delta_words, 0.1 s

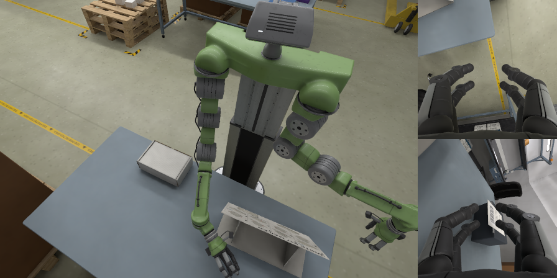R 127 1070 104, 56 23 -80, -23 -88 -41, 29, tips 19 -23 146, 18 23 146, -18 23 147, -18 -23 147. L 708 989 229, 0 100 0, 68 0 73, 50, tips 19 33 147, 18 -33 147, -18 -33 147, -18 33 147. Base. Camera 1959, 2 80 59, 100 -2 0

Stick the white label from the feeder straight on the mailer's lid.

R right 13 down 3 near 18 tipaway 0 open 1t500500500i500500500m500500499r500500499 L right 0 close 1i500500500m500501499r500500500 B500500500
